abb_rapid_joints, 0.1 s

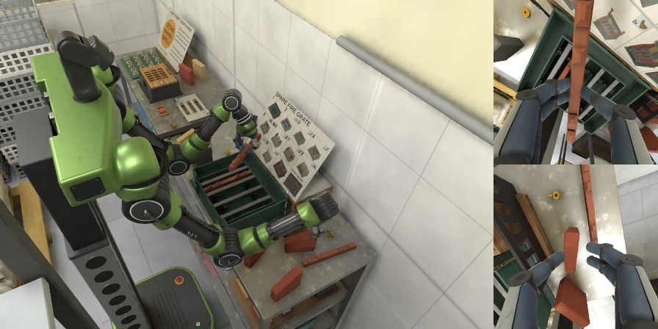R joints 17 26 95 43 -112 104, 609 -310 152, 9 -4 -100, -23 -97 1, 31, tips 0 -25 146, 12 24 147, -12 23 146. L joints -9 24 116 29 -111 147, 551 105 238, -1 6 -100, 51 -86 -6, 12, tips 0 15 144, 12 -15 146, -12 -15 146. Torso joints 678. Base. Camera 26 -853 1247, 34 62 -71, 88 -48 1
T_ROB_R: MoveAbsJ [17.0,25.8,95.3,43.2,-111.6,104.0], vmax, fine, tool0;
T_ROB_R: g_MoveTo 31.4;
T_ROB_R: Set_thumb [0.0,-24.9,145.7];
T_ROB_R: Set_index [11.5,23.8,146.6];
T_ROB_R: Set_middle [-11.5,23.4,146.1];
T_ROB_L: MoveAbsJ [-8.8,24.5,115.6,29.2,-111.2,146.5], vmax, fine, tool0;
T_ROB_L: g_MoveTo 12.2;
T_ROB_L: Set_thumb [0.0,14.6,144.4];
T_ROB_L: Set_index [11.5,-14.7,145.8];
T_ROB_L: Set_middle [-11.5,-14.6,145.9];
Set_torso [677.7];
Set_base [0.0,0.0,0.0];

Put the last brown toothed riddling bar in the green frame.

T_ROB_R: MoveAbsJ [18.0,32.0,82.7,40.1,-111.2,97.4], vmax, fine, tool0;
T_ROB_R: g_MoveTo 31.1;
T_ROB_R: Set_thumb [0.0,-24.6,145.8];
T_ROB_R: Set_index [11.5,23.1,146.2];
T_ROB_R: Set_middle [-11.5,23.5,146.1];
T_ROB_L: MoveAbsJ [-15.7,20.3,116.4,32.1,-111.5,140.5], vmax, fine, tool0;
T_ROB_L: g_MoveTo 0.0;
T_ROB_L: Set_thumb [0.0,-5.4,135.0];
T_ROB_L: Set_index [11.5,0.6,139.3];
T_ROB_L: Set_middle [-11.5,2.2,138.2];
